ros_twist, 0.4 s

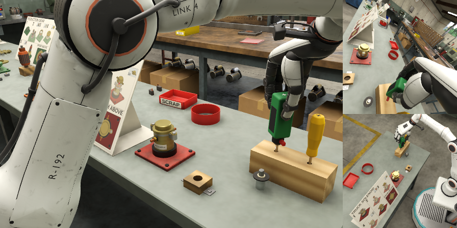R 639 -185 196, 1 4 -100, 75 66 3, 38, tips 22 37 176, 29 96 178, 6 97 178, -18 90 173, -39 93 155. Base. Camera -66 -350 499, 75 51 -42, 54 -84 -4

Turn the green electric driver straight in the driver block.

twist: {linear: {x: 0.004, y: 0.002, z: 0.000}, angular: {x: 0.01, y: 0.03, z: -0.71}}
gripper: {position: 0.023}
thumb: {thumb_x: 0.000, thumb_y: 0.000, thumb_z: 0.000}
index: {index_x: 0.000, index_y: 0.000, index_z: 0.000}
middle: {middle_x: 0.000, middle_y: 0.000, middle_z: 0.000}
ring: {ring_x: 0.000, ring_y: 0.000, ring_z: 0.000}
little: {little_x: 0.000, little_y: 0.000, little_z: 0.000}
cmd_vel: {linear: {x: 0.000, y: 0.000}, angular: {z: 0.000}}
